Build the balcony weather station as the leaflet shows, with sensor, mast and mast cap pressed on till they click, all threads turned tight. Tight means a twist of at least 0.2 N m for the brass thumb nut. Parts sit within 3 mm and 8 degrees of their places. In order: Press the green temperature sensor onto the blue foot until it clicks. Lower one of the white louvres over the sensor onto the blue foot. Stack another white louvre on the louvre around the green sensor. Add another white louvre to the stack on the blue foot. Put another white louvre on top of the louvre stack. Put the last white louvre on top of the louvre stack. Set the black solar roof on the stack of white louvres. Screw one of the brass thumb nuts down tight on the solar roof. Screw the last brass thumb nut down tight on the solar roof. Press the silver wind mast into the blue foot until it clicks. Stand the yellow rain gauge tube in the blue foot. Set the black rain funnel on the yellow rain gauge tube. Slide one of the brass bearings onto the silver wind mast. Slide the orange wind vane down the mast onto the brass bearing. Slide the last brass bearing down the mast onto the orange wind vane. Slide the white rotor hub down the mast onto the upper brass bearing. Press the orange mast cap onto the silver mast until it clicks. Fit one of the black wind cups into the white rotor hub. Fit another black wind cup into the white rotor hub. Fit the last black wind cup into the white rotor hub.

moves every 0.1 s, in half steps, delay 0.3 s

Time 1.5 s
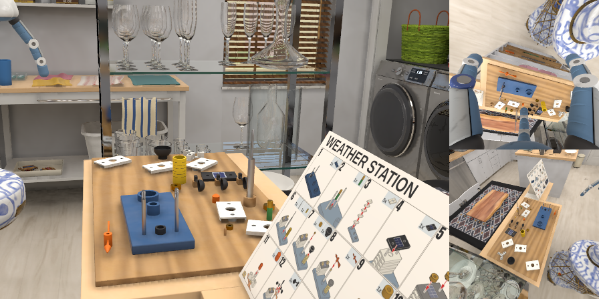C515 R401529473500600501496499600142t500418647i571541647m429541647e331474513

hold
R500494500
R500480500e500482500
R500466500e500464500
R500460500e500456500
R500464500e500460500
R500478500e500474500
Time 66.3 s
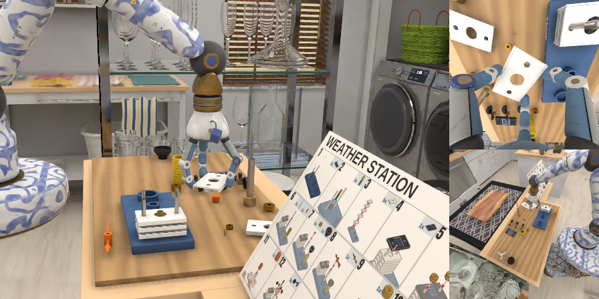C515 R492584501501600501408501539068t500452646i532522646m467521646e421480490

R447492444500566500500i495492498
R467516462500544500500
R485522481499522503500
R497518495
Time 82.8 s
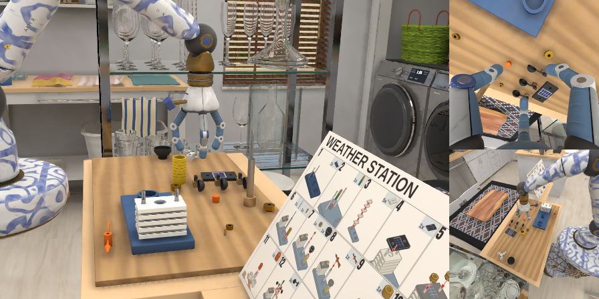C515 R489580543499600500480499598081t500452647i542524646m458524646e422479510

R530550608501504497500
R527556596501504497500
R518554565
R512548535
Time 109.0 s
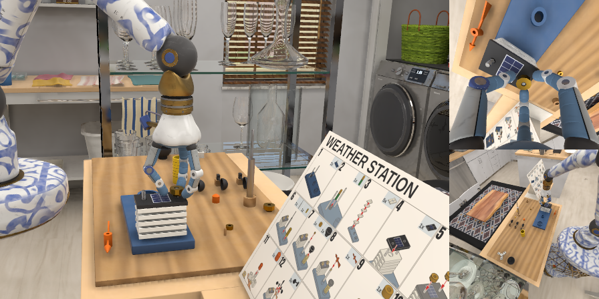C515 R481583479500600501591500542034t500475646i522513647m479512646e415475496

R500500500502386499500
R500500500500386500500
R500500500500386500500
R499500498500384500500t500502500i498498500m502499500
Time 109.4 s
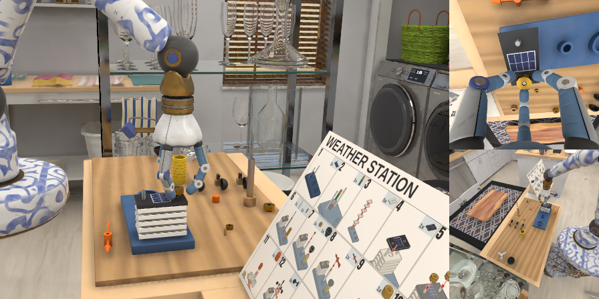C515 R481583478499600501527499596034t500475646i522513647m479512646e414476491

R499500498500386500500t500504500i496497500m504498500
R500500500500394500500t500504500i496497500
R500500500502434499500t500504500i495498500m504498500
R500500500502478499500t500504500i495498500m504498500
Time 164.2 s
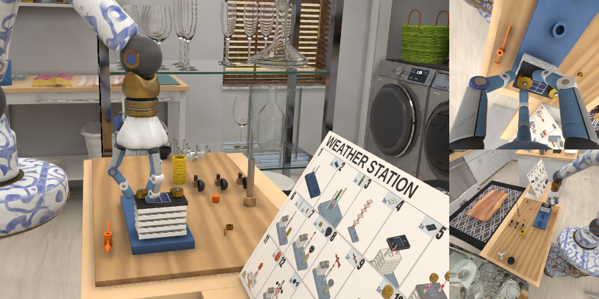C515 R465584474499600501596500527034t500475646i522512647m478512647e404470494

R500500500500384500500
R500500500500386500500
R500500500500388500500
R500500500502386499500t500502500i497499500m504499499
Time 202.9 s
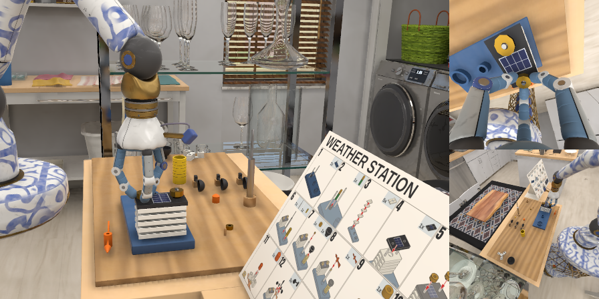C515 R465584474499600502440500420021t500480646i515509646m485508646e408471502

R500498500500570500500
R500498500500584500500i487494493m512491493
R501500497500580500500t500512495i482495491m512489492
R501500497500552500500t500514494i479496490m512486491
Rt500510496i484502494m508487494
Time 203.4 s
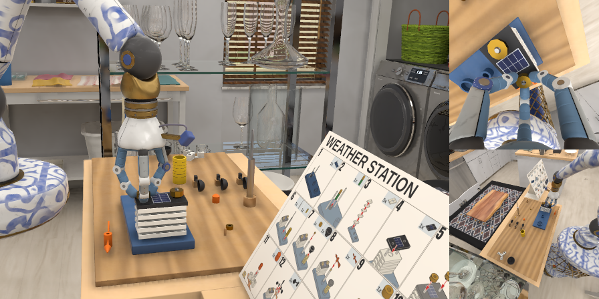C515 R465584474499600502422500437021t500480646i518507646m487510646e408471503

Rt500510495i482502493m509484492
Rt500512495i480502492m510482491
R498498501498508501500t500514493i478501490m512481489
R498498501498546501500i477502490m512480489
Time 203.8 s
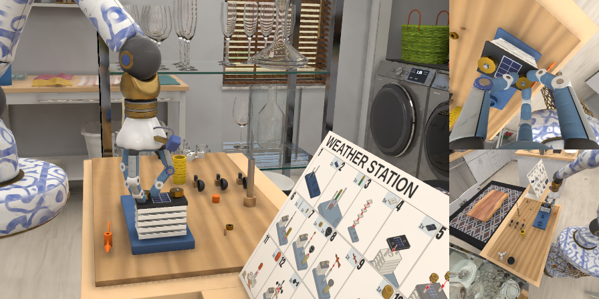C515 R465584473500600502404500471020t500481646i517504645m488512646e409471505

R498498501501580502500i477503490m511479489
R498498501501562502500i477504490m510478489
R502500499500524500500i481498491m507478491
hold
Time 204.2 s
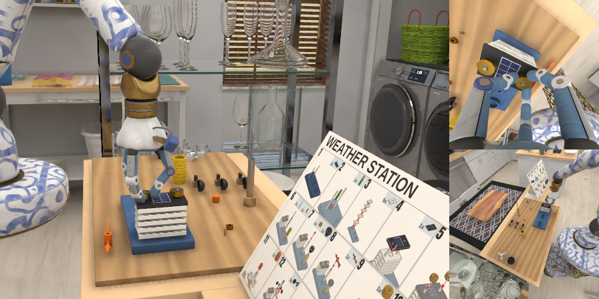C515 R465584473499600501401500484020t500481646i517504645m489512646e409471506

Ri482498492m506476490
Rt500512495i487499494m508484492
R501498502500498500500t500504498i496500498m503495498
R501498502500490500500t500499500i501500500m499500500
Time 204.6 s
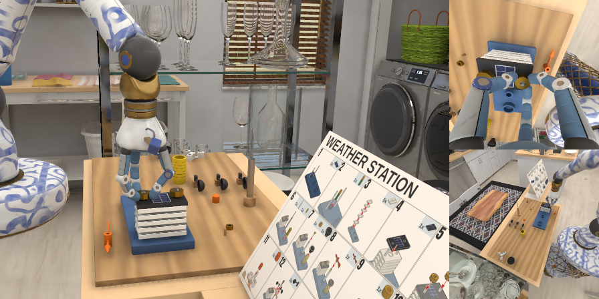C515 R465584473499600502401499511019t500479646i514508645m490513645e410472507

R501500502500472500500t500499500i501501500m499500500
R500500500500452500500t500498500i501501500m498500500
R502500499500426500500t500498500i501501500m497500500
R502500499499404498500t500503500i502501501m495495501
R502500499501394497500t500505500i502500501
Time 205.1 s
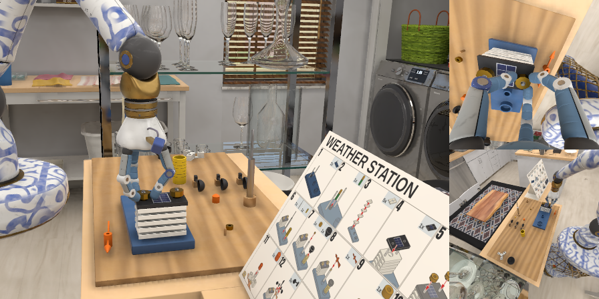C515 R465584474499600502400499501023t500478646i516509645m490515646e410472507

R500500500502402499500i502500501m497496501
R500500500500438500500t500502499i498498499m503497499
R502500499500478500500t500507497i490494496m512495495
Rt500512494i484491491m519492490
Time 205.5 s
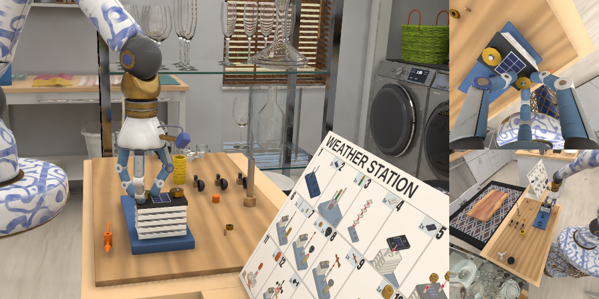C515 R465584474499600502420501439025t500479647i518511646m484511647e408471504

hold
R500500500500506500500t500509496i489493494m516493492
R500500500500536500500t500510495i487492493m517492490
R500498500500568500500t500509496i489494494m515493492
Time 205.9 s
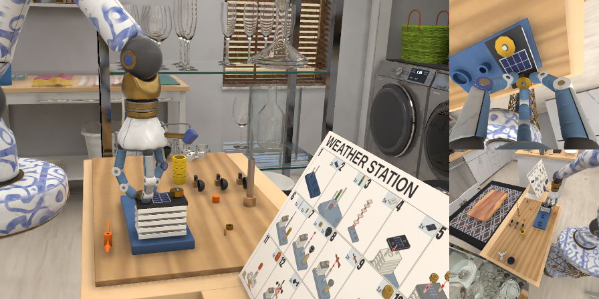C515 R465584474499600502440501420021t500481646i516509646m484509646e408471503

R502498499500582500500
R501500497498580501500t500510496i483496493m514490492
R501500497498552501500t500512494i481497491m514487490
R500498500500520500500t500510496i483501494m512486492
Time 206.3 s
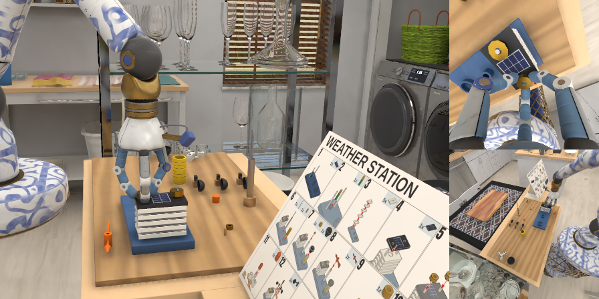C515 R465584474499600502422501437021t500481646i518507645m487512646e409471504

Rt500508496i485504495m509485493
Rt500509496i482504494m511483492
R498498501500508500500t500512494i479503491m513481489
R498498501500546500500e498500501
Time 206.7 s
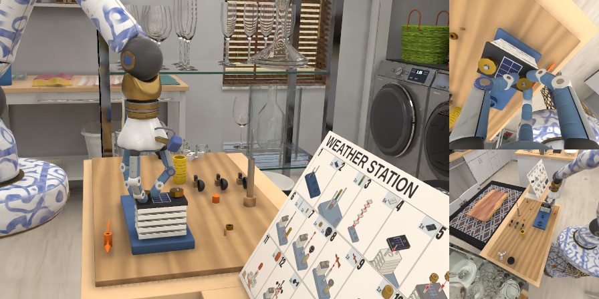C515 R465584473499600502404500471020t500482645i517503645m489515645e410472506

R498498501500578500500i479504492m513480489
R498498501501562502500t500511495i478506492m511479490
Ri478509493m509476490
Rm507474490
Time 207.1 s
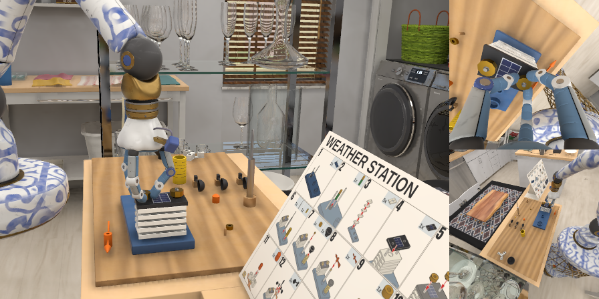C515 R465584473500600502401500485020t500482645i517503645m489515645e410472506

R499498506498502501500
Ri483505493m508474489
Rt500513493i485501493m508474489
Rt500510495i489500495m508481492
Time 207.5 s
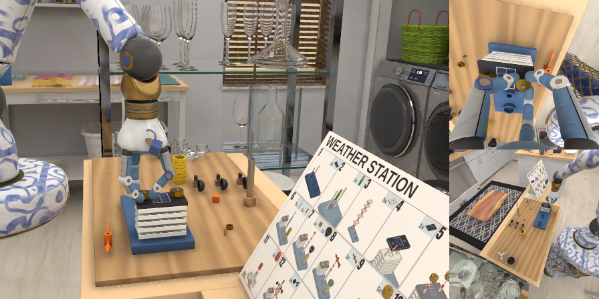C515 R465584473499600502401499511018t500482646i513506645m490516645e410472506

R502498506502496499500t500504499i496500499m503494498
R502498506502490499500t500500501i501500500m499500500
R501500504500472500500t500499500m498500500
R501500504500450500500t500499499i500501499m497500500
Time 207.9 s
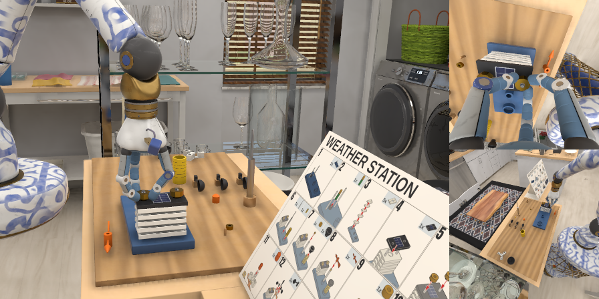C515 R465584473499600501401499512019t500481646i512509645m490515645e410472507

R499500503500424500500t500498499i500501499m497501500
R500498500500404500500t500499500i503500501m497492501
R500498500502394499500t500498501i504499501m499492501
R500498500502400499500m500493501
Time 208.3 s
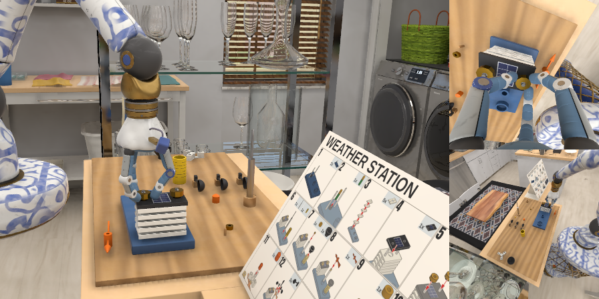C515 R465584474499600502400499491024t500479646i515511645m489516645e409472506

R500500500499438498500t500502499i498497499m502496498
Rt500509496i489494495m510494494
Rt500514494i483490491m517491490
Rt500512495i482490490m518490489
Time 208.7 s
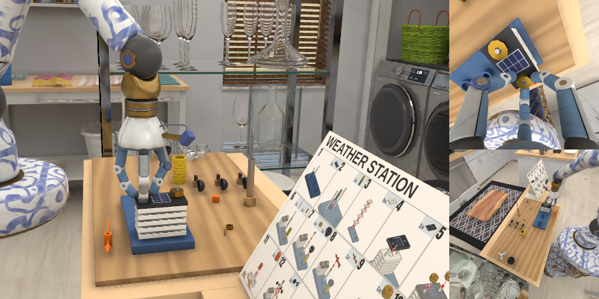C515 R465584474499600502432501426026t500477647i518511646m485510647e408471503

R500498500500506500500
R500498500501536502500i484490491
R500498500501568502500
R502498499500582500500i482492491
